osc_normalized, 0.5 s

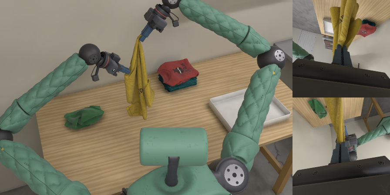R 661 -121 623, 0 65 -76, -100 0 0, 3. L 651 -43 475, 6 -75 -66, 100 9 0, 3. Base. Camera -458 276 1389, 68 -25 -68, -35 -94 -1

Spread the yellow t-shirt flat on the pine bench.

[-0.010, 0.055, 0.015, -0.004, -0.001, 0.000, 0.99, 0.000, 0.000, 0.000, 0.000, 0.000, 0.000, 0.99, 0.000, 0.000, 0.000]
